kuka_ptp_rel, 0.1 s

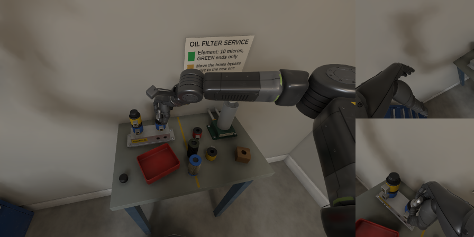R joints 106 36 -102 104 70 -51 68, 538 -43 911, -7 24 -97, 97 25 -1, 13, tips 18 27 106, 18 65 107, 6 44 65, -10 42 58, -22 41 52. L joints 120 63 -64 94 85 -104 29, 468 369 1187, 0 0 -100, -100 0 0, 96, tips 15 12 123, 21 -106 124, 4 -106 125, -13 -107 122, -28 -104 102. Torso joints 218. Base. Head -12 38. Camera 134 -17 1307, 69 -17 -70, -21 -98 3

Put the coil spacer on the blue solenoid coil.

R: PTP_REL {A1 -0.28, A2 -0.01, A3 -0.06, A4 0.04, A5 -0.40, A6 0.12, A7 0.20}
R: GRIP(9.4)
L: PTP_REL {A1 0.01, A2 0.03, A3 0.01, A4 0.05, A5 0.02, A6 -0.01, A7 0.02}
